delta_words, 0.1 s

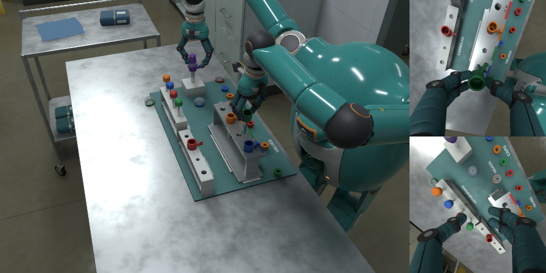R -32 674 1172, 0 100 0, 97 0 -25, 38, tips 0 -29 145, 12 27 146, -12 27 147. L 124 683 898, -5 99 15, 84 -4 54, 21, tips 0 19 145, 12 -18 146, -12 -20 146. Base. Camera 945, 0 65 76, 100 0 0

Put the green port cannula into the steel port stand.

R right 0 tipaway 0 close 1t500500500i500500500m500500500 L down 3 away 7 tipnear 2 cw 11 tipleft 1 close 15t500481493i500512496m500519493
